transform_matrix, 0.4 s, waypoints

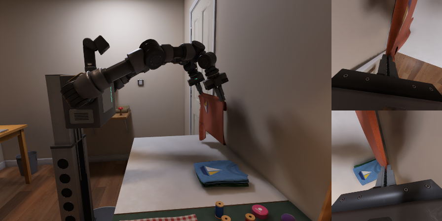R 758 -166 351, 39 2 -92, 92 3 39, 4. L 740 231 351, 39 1 -92, -92 -4 -39, 4. Base. Camera 435 -1091 468, 3 98 -18, 100 -4 -2
right matrix: -0.037 0.921 0.388 0.758 0.999 0.034 0.016 -0.166 0.001 0.388 -0.922 0.351; gripper: 0.004
left matrix: 0.040 -0.921 0.387 0.740 -0.999 -0.038 0.014 0.231 0.002 -0.387 -0.922 0.351; gripper: 0.004
base: 0.000 0.000 0.000

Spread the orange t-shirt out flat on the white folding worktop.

right matrix: -0.038 0.911 0.411 0.764 0.999 0.033 0.020 -0.166 0.004 0.411 -0.912 0.364; gripper: 0.005
left matrix: 0.042 -0.909 0.415 0.746 -0.999 -0.039 0.016 0.232 0.002 -0.416 -0.909 0.365; gripper: 0.000
